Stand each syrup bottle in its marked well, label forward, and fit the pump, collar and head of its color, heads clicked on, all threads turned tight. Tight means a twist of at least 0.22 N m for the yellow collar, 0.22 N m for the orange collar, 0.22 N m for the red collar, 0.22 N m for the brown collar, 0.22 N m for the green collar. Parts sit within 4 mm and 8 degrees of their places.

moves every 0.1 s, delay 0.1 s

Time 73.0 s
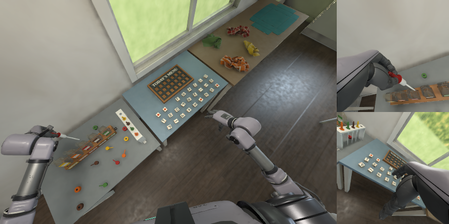C569 R573673298500600500440500580096t515488623i526605624m505606625r484606622l460602603e623625206 L342655271497600501590503457002t515462624i521441626m505450625r488457556l472460551e382610178

L492513492500490500500t502488496i499511496
L498507498500496500500
hold
hold
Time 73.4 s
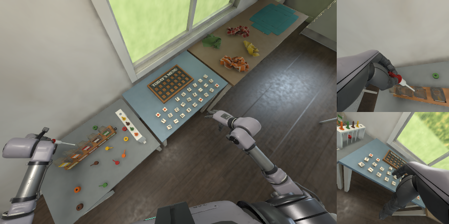C568 R573673298500600500440500580096t515488623i526605624m505606625r484606622l460602603e623625206 L338659268497600501595503469001t515462624i521442625m505450624r488457556l472460551e384613179

hold
hold
hold
L500500501
hold
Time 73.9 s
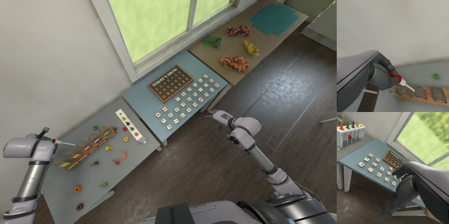C569 R573673298500600500440500580096t515488623i526605624m505606625r484606622l460602603e623625206 L338659268497600501595503469001t515462624i521442625m505450624r488457556l472460551e384614179

hold
hold
L501502499502500501500
L502505498503500502500
L502511497
